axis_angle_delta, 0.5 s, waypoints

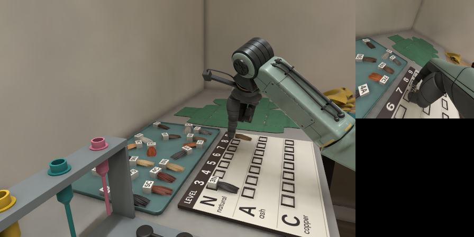R 454 101 874, 11 11 -99, 72 -69 1, 10, tips 19 36 148, 21 77 150, 9 53 75, -14 51 67. Base. Camera -118 514 1149, 88 -36 -32, -39 -92 -3

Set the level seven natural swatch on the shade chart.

position: -0.3 -0.2 -1.5; rotation: -0.14 0.09 -0.99 3.0; gripper: 0.0; thumb: 0.1 1.4 -0.3; index: 0.2 -1.5 -0.4; middle: 0.0 0.0 0.0; ring: 0.0 0.0 0.0
base: 0.0 0.0 0.0
